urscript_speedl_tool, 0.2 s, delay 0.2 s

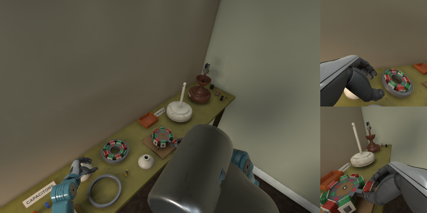R 165 888 690, -56 63 54, 70 0 71, 25, tips 16 26 124, 22 67 125, 5 67 125. L -270 828 485, 53 65 55, 74 -3 -67, 40, tips 15 -19 124, 21 -74 125, 4 -74 125. Base. Camera 1733, 5 65 75, 100 -8 0

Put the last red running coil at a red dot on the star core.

speedl(in_tool([-0.010, 0.006, 0.054, 0.02, -0.01, -0.04]), a=5) # right
rq_move(226) # right
set_thumb([0.000, 0.000, 0.000]) # right
set_index([0.000, 0.000, 0.000]) # right
set_middle([0.000, 0.000, 0.000]) # right
speedl(in_tool([0.000, 0.000, 0.000, 0.00, 0.00, 0.00]), a=5) # left
rq_move(148) # left
set_thumb([0.000, 0.000, 0.000]) # left
set_index([0.000, 0.000, 0.000]) # left
set_middle([0.000, 0.000, 0.000]) # left
set_base([0.000, 0.000, 0.00])
